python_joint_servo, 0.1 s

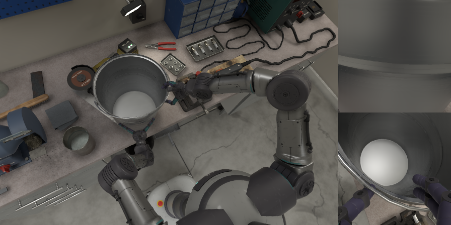R joints 132 12 29 99 -41 -8 55, 433 -40 280, 47 44 -77, 88 -30 37, 37, tips 0 -25 96, 8 23 97, -8 24 97. L joints 78 11 29 83 153 -76 -116, 443 75 118, 96 -28 -9, -28 -96 -1, 83, tips 0 69 83, 8 -72 81, -8 -70 83. Torso joints 532. Camera 165 173 947, 28 -26 -92, -47 -88 11
right.servo_j([2.301, 0.214, 0.513, 1.720, -0.721, -0.143, 0.962])
right.gripper.move(0.037)
right.move_thumb(0.000, -0.025, 0.096)
right.move_index(0.008, 0.023, 0.097)
right.move_middle(-0.008, 0.024, 0.097)
left.servo_j([1.358, 0.186, 0.511, 1.440, 2.662, -1.333, -2.029])
left.gripper.move(0.083)
left.move_thumb(0.000, 0.069, 0.083)
left.move_index(0.008, -0.072, 0.081)
left.move_middle(-0.008, -0.070, 0.083)
torso.move(0.532)

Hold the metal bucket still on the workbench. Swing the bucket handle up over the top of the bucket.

right.servo_j([2.282, 0.265, 0.593, 1.666, -0.649, -0.196, 1.001])
right.gripper.move(0.036)
right.move_thumb(0.000, -0.024, 0.095)
right.move_index(0.008, 0.024, 0.097)
left.servo_j([1.357, 0.184, 0.512, 1.436, 2.664, -1.330, -2.030])
left.move_thumb(0.000, 0.068, 0.084)
left.move_index(0.008, -0.070, 0.083)
left.move_middle(-0.008, -0.068, 0.085)
